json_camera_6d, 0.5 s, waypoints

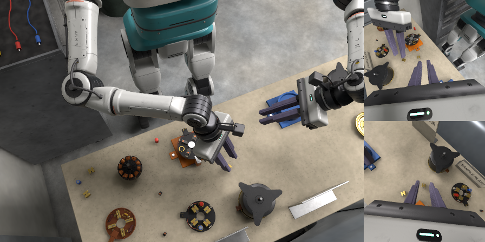R 139 118 879, 40 55 73, -48 81 -34, 34. L 239 -12 865, -66 26 71, 4 -93 38, 17. Base. Camera 1788, 1 -37 -93
{"right": {"position": [0.139, 0.118, 0.879], "rotation": [0.777, 0.221, -0.589, -0.485, 0.807, -0.336], "gripper": 0.034}, "left": {"position": [0.239, -0.012, 0.865], "rotation": [-0.752, -0.276, -0.599, 0.041, -0.926, 0.376], "gripper": 0.017}, "base": [0.000, 0.000, 0.000]}

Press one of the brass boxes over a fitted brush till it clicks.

{"right": {"position": [0.148, 0.129, 0.890], "rotation": [0.746, 0.197, -0.636, -0.496, 0.802, -0.333], "gripper": 0.034}, "left": {"position": [0.239, -0.012, 0.864], "rotation": [-0.753, -0.275, -0.598, 0.039, -0.926, 0.376], "gripper": 0.017}, "base": [0.000, 0.000, 0.000]}
